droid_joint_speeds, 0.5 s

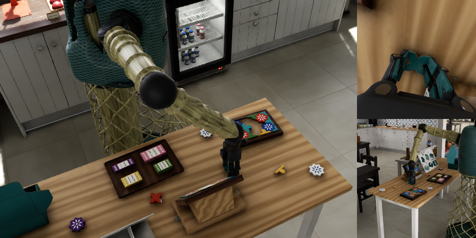R joints 112 50 24 112 -94 -40 21, 604 -383 805, 0 0 -100, 56 -83 0, 48. Torso joints 764. Base. Camera 757 -1415 2134, -25 67 -70, 95 29 -6

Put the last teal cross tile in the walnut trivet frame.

[0.11, -0.15, 0.11, 0.10, 0.12, -0.13, -0.26, 0.67, 0.003, 0.000, 0.000, 0.000]
